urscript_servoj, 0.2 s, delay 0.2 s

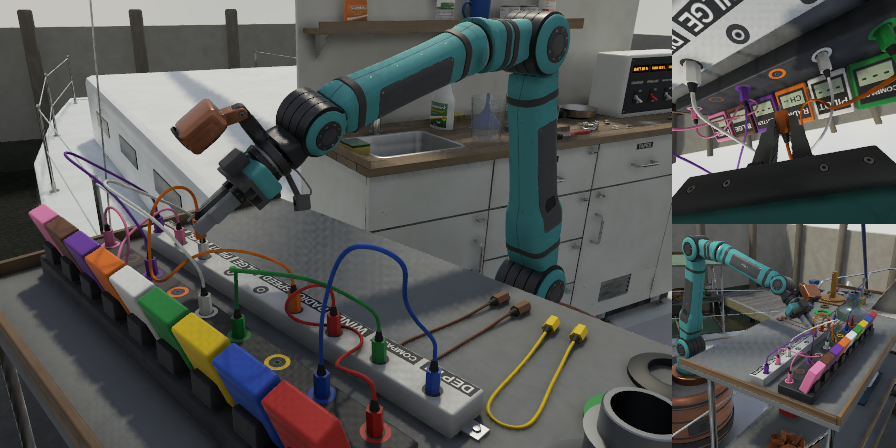R joints 25 7 97 -20 23 24, 809 -388 137, 67 -46 -58, 57 82 0, 17. Camera 1389 132 436, -83 -42 -37, -46 89 0
servoj([0.4437, 0.1240, 1.7004, -0.3451, 0.3947, 0.4152])
rq_move(217)

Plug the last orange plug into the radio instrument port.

servoj([0.4486, 0.2070, 1.7099, -0.4999, 0.2835, 0.5787])
rq_move(255)
